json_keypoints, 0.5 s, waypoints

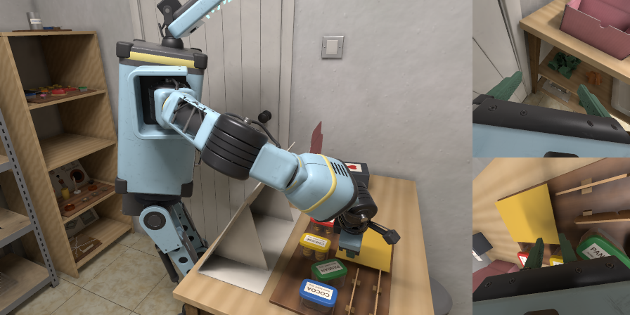R 459 -472 881, 27 34 -90, -55 -72 -43, 31. L 280 231 817, 79 -21 -57, -26 -97 0, 110. Base. Camera 66 -1059 1418, 14 91 -39, 99 -16 -3
{"right": {"points": [426.7, -512.8, 989.5, 472.6, -453.7, 892.3, 445.0, -490.0, 870.3]}, "left": {"points": [185.6, 255.6, 886.5, 263.8, 167.7, 817.4, 297.1, 293.4, 817.6]}, "base": [0.0, 0.0, 0.000]}

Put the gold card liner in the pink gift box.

{"right": {"points": [436.6, -500.6, 939.0, 483.7, -443.0, 841.5, 455.5, -479.1, 819.8]}, "left": {"points": [185.0, 255.9, 886.1, 263.4, 168.0, 817.1, 296.8, 293.7, 817.5]}, "base": [0.1, 0.1, 0.000]}
